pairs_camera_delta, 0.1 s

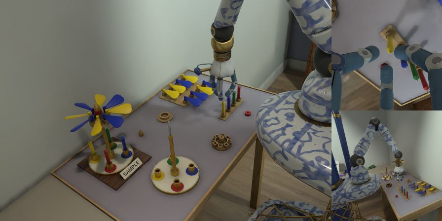R 209 -61 1140, 10 81 58, 32 -58 75, 23, tips 0 -19 146, 17 10 147, -17 10 147. Base. Camera 761, -10 -80 -59

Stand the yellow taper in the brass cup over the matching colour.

position x=+7 y=+5 z=+10 rotation rx=+0.0 ry=+0.0 rz=-0.1 grip=+1 thumb thumb_x=+0 thumb_y=+0 thumb_z=+0 index index_x=+0 index_y=+0 index_z=-1 middle middle_x=-1 middle_y=+0 middle_z=+0 | base forward=+0 left=+0 turn_left=+0.0
